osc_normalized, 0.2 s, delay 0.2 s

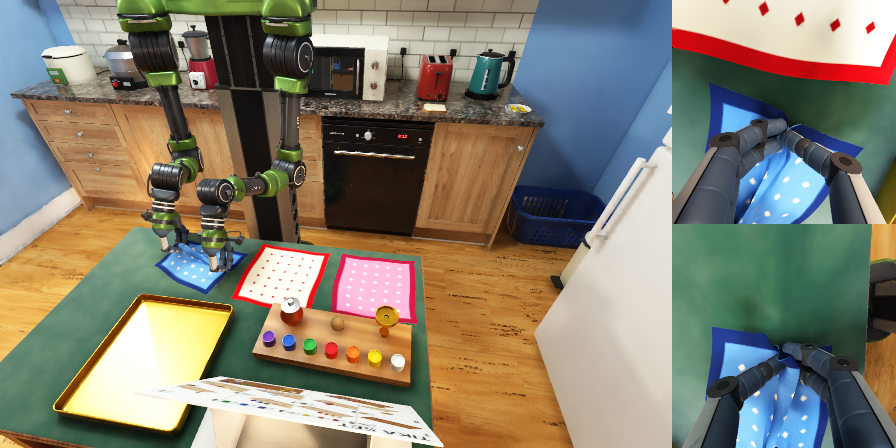R 467 -85 817, -4 0 -100, -99 10 4, 0, tips 0 -5 142, 12 7 144, -12 8 145. L 520 90 814, -1 0 -100, 100 0 -1, 0, tips 0 4 141, 12 -6 144, -12 -8 144. Base. Camera 1140 531 1534, -77 -12 -63, -16 99 0

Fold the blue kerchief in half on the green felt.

[-0.003, -0.002, 0.018, 0.000, 0.000, 0.000, 1.00, 0.000, 0.000, 0.000, 0.000, 0.000, 0.000, 0.000, 0.000, 0.000, -0.011, -0.001, 0.024, 0.000, 0.000, 0.000, 1.00, 0.000, 0.000, 0.000, 0.000, 0.000, 0.000, 0.000, 0.000, 0.000, 0.000, 0.000, 0.000]
